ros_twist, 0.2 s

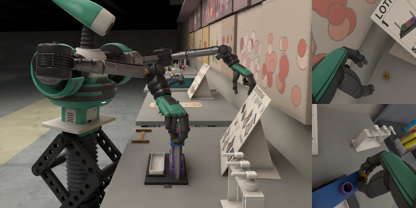R 498 -202 1000, -1 2 -100, 86 -51 -2, 19, tips 13 30 124, 24 62 125, 5 65 124, -10 43 56, -22 41 51. L 581 451 1064, 0 0 -100, -98 22 0, 52, tips 15 -13 124, 24 -80 125, 7 -81 125, -10 -40 66, -22 -39 60. Base. Camera 880 -1199 1297, -41 90 -17, 91 41 -1

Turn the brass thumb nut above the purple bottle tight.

right_twist: {linear: {x: 0.002, y: -0.001, z: 0.000}, angular: {x: -0.01, y: -0.01, z: -2.12}}
right_gripper: {position: 0.003}
right_thumb: {thumb_x: 0.005, thumb_y: 0.015, thumb_z: -0.006}
right_index: {index_x: 0.000, index_y: 0.000, index_z: 0.000}
right_middle: {middle_x: -0.002, middle_y: -0.010, middle_z: -0.004}
right_ring: {ring_x: 0.000, ring_y: 0.000, ring_z: 0.000}
right_little: {little_x: 0.000, little_y: 0.000, little_z: 0.000}
left_twist: {linear: {x: 0.000, y: 0.000, z: 0.000}, angular: {x: 0.00, y: 0.00, z: 0.00}}
left_gripper: {position: 0.053}
left_thumb: {thumb_x: 0.000, thumb_y: 0.000, thumb_z: 0.000}
left_index: {index_x: 0.000, index_y: 0.000, index_z: 0.000}
left_middle: {middle_x: 0.000, middle_y: 0.000, middle_z: 0.000}
left_ring: {ring_x: 0.000, ring_y: 0.000, ring_z: 0.000}
left_little: {little_x: 0.000, little_y: 0.000, little_z: 0.000}
cmd_vel: {linear: {x: 0.000, y: 0.001}, angular: {z: 0.00}}
